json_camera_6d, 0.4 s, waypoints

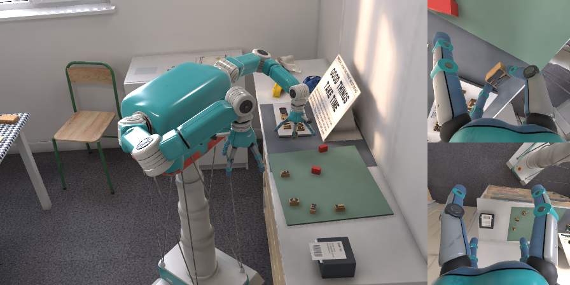R 90 56 1375, 7 81 59, 63 -49 60, 126, tips 0 -73 123, 72 0 123, 0 72 123, -72 0 123. L 381 -42 2081, 0 86 51, -22 50 -84, 35, tips 0 25 123, 90 0 114, 0 -24 124, -89 0 113. Base. Camera 1288, -8 -81 -58
{"right": {"position": [0.090, 0.056, 1.375], "rotation": [-0.776, -0.324, 0.542, 0.627, -0.493, 0.603], "gripper": 0.126, "thumb": [0.000, -0.073, 0.123], "index": [0.072, 0.000, 0.123], "middle": [0.000, 0.072, 0.123], "ring": [-0.072, 0.000, 0.123]}, "left": {"position": [0.381, -0.042, 2.081], "rotation": [0.976, 0.111, -0.189, -0.219, 0.497, -0.840], "gripper": 0.035, "thumb": [0.000, 0.025, 0.123], "index": [0.090, 0.000, 0.114], "middle": [0.000, -0.024, 0.124], "ring": [-0.089, 0.000, 0.113]}, "base": [0.000, 0.000, 0.000]}

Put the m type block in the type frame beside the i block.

{"right": {"position": [0.090, 0.055, 1.375], "rotation": [-0.775, -0.323, 0.542, 0.627, -0.493, 0.603], "gripper": 0.126, "thumb": [0.000, -0.073, 0.123], "index": [0.072, 0.000, 0.123], "middle": [0.000, 0.072, 0.123], "ring": [-0.072, 0.000, 0.123]}, "left": {"position": [0.380, -0.107, 2.173], "rotation": [0.903, -0.259, 0.342, 0.421, 0.385, -0.821], "gripper": 0.020, "thumb": [0.000, 0.022, 0.122], "index": [0.090, 0.000, 0.114], "middle": [0.000, -0.020, 0.122], "ring": [-0.089, 0.000, 0.113]}, "base": [0.000, 0.000, 0.000]}
